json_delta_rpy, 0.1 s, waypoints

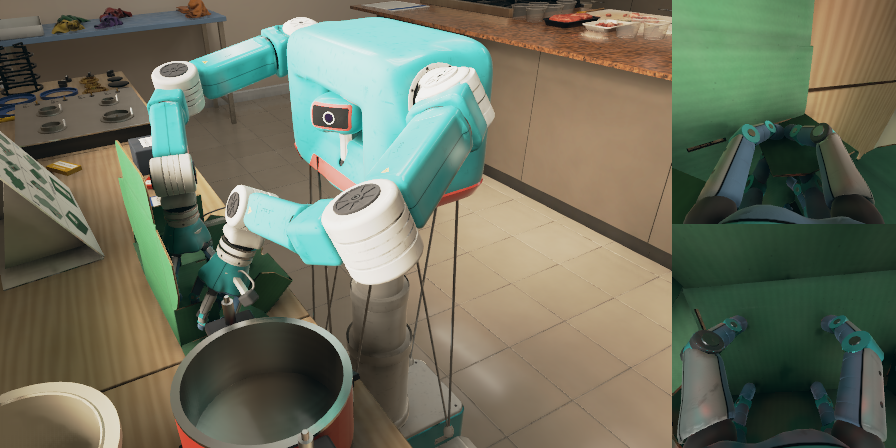R 436 35 27, 0 0 -100, 72 69 1, 102, tips 0 -58 123, 59 0 123, 0 57 123, -60 0 123. L 453 176 31, 49 -3 -87, 59 75 30, 4, tips 0 9 122, 9 0 121, 0 -8 122, -7 0 123. Base. Camera 563 896 607, -39 -77 -50, -88 47 -4

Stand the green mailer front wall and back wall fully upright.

{"right": {"position": {"x": -0.2, "y": 0.5, "z": 2.6}, "rotation": {"roll": 0.2, "pitch": -0.1, "yaw": 0.2}, "grip": 0.78, "thumb": {"thumb_x": 0.0, "thumb_y": 3.9, "thumb_z": 0.0}, "index": {"index_x": -3.7, "index_y": 0.0, "index_z": 0.3}, "middle": {"middle_x": 0.0, "middle_y": -4.4, "middle_z": 0.2}, "ring": {"ring_x": 3.9, "ring_y": 0.0, "ring_z": -0.1}}, "left": {"position": {"x": 1.2, "y": 1.6, "z": -9.6}, "rotation": {"roll": 0.3, "pitch": 0.6, "yaw": 0.1}, "grip": 0.00, "thumb": {"thumb_x": 0.0, "thumb_y": -3.3, "thumb_z": -1.3}, "index": {"index_x": -6.6, "index_y": 0.0, "index_z": -2.8}, "middle": {"middle_x": 0.0, "middle_y": 8.1, "middle_z": -4.0}, "ring": {"ring_x": 8.1, "ring_y": 0.0, "ring_z": -4.1}}}
